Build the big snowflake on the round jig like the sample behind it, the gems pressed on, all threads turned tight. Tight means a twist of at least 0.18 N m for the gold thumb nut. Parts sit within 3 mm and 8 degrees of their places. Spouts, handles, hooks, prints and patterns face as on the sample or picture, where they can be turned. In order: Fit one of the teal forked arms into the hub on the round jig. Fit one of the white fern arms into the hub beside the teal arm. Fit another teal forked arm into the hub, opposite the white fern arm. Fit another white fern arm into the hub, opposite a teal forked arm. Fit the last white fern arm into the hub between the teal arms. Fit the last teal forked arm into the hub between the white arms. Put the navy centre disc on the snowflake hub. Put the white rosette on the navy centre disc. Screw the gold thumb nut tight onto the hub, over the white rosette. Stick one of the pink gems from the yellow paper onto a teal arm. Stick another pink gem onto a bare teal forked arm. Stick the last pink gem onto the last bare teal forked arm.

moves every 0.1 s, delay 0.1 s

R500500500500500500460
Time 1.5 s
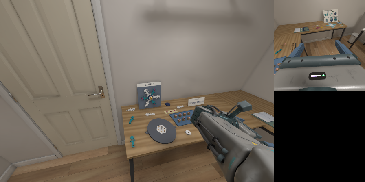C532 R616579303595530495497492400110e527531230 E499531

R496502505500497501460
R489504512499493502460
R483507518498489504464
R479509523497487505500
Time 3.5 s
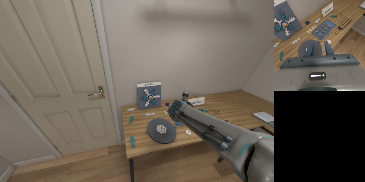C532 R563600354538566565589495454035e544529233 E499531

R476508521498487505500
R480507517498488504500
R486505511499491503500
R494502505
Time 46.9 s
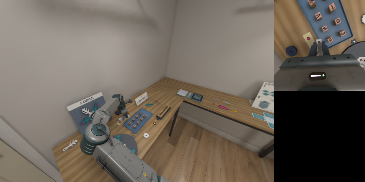C532 R477659392524596511540500408017e456586297 E499531

R487501443499520499500
R487500443500519499500
R487500443500519500500
R486500443500520500500
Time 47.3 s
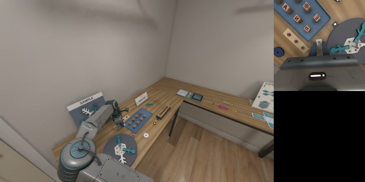C532 R471659368527596504513500401017e451585277 E499531

R486501443499520500500
R487502445499519500500
R489507452500516500500
R491513462500513499500
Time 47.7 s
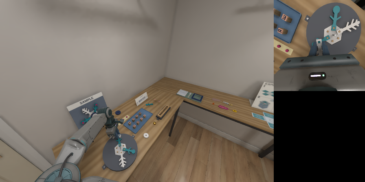C532 R466659345526596496486500401017e449585259 E499531

R494519476499508499500
R497521489499504500500
R499514497
hold
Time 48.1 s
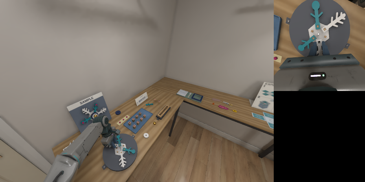C532 R464667336527596493476500403017e448588255 E499531

hold
hold
R500504500500498500500
R500508499500496500500
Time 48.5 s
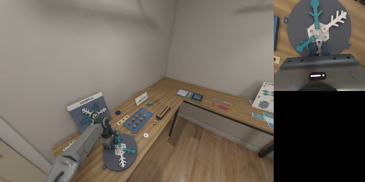C532 R464667336527596493476500403017e448588255 E499531

R500510499
R500509500
R500506501500501500500
R501502502
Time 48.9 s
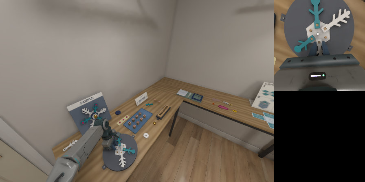C532 R464671336527596494479500402017e447590255 E499531

R501500501500501501500e499503500
hold
hold
hold
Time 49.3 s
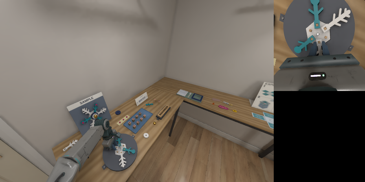C532 R464671336526596494478499403017e447591255 E499531

R500500501500500499510
R500500501500500499508
hold
hold
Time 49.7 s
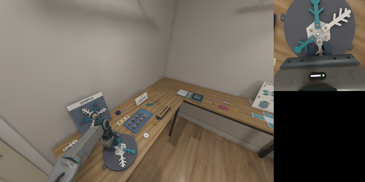C532 R464671336527596494478500403025e447591255 E499531

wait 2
E504509
E516533
E532566
E546594
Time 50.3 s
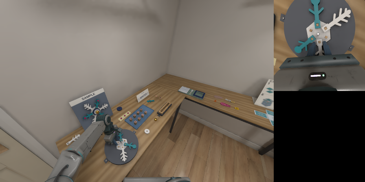C535 R467670338527596493475500403025e448590257 E501535

E551606
E547596
E532567
hold
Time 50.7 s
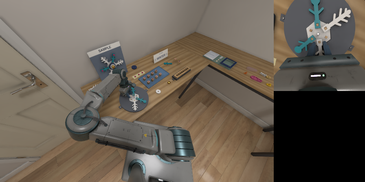C559 R490661348525596488456500410025e455581273 E512558

hold
hold
hold
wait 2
R500489500
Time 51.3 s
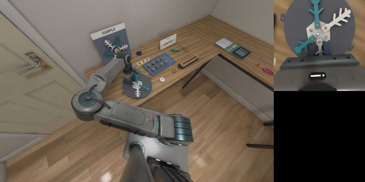C564 R495660350524596487452500412025e457580276 E514563

R500478500
R501467500
R500462499
R500465500
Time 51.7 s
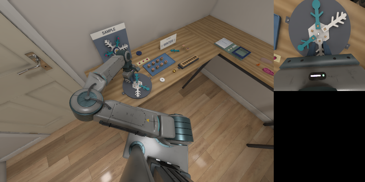C564 R495652350524596487452500412025e458575275 E514563

R500474500
R501486500500500500500
hold
hold
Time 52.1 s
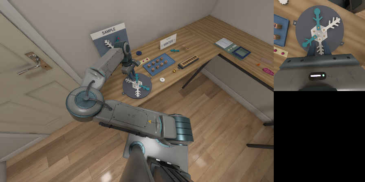C564 R495640350524596487452500412025e460570273 E514563

hold
R500500500
R500499500
Re501505499
Re502508498
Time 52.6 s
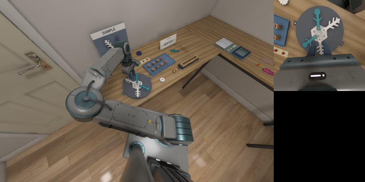C564 R495640350524596487452500412025e460570273 E514563

Re503510498
Re504509498
Re504510498
Re503510498
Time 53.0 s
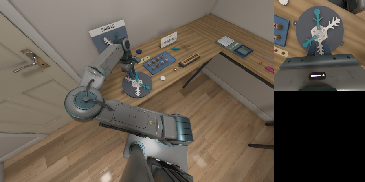C564 R494633350524596487452500412025e461567272 E514563

R501500500e502508499
Re502506499
hold
R500500500
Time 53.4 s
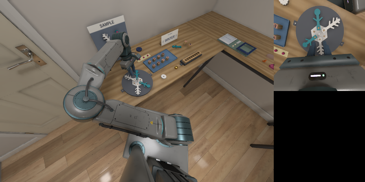C564 R495628350524596487453500412025e462565272 E514563

hold
hold
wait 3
B501500499
hold
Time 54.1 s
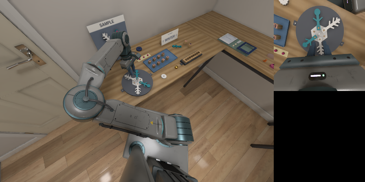C564 R495628350524596487452500412025e462564272 E514563

hold
hold
hold
hold
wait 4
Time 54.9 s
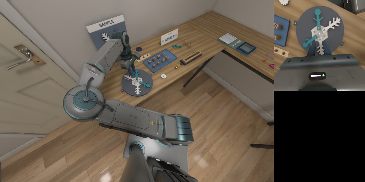C564 R495628350524596487452500412025e462564272 E514563

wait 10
B500500497
B498500490
B496500479
R501500500 B494500466
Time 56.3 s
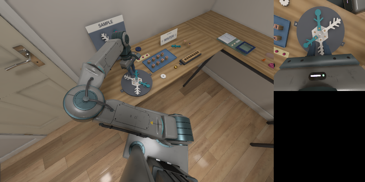C564 R495628350524596487452500412025e462564272 E514563

B492500455
B490500446
B489501438
R501500500 B488501431
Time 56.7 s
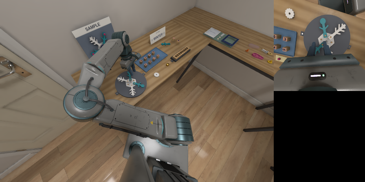C564 R495628350524596487452500412025e462564272 E514563

B486501425
B485501421
B485501418
B485501416
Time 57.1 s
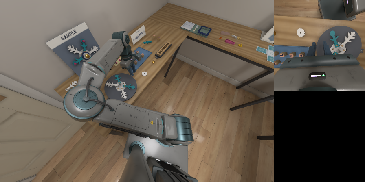C564 R495628350524596487452500412025e462564272 E514563

B485501416
B485501419
B486501423
B487501429
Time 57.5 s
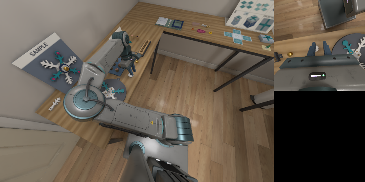C564 R495628350524596487452500412025e462564272 E514563

B489501435
B490501444
B492501453
B493501464
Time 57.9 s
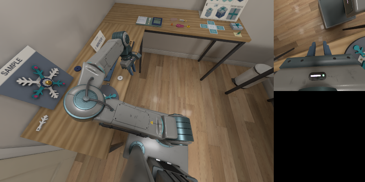C564 R495628350524596487452500412025e462564272 E514563

B495501475
R499499500 B497501486
B502501496
R499500500 B513501500
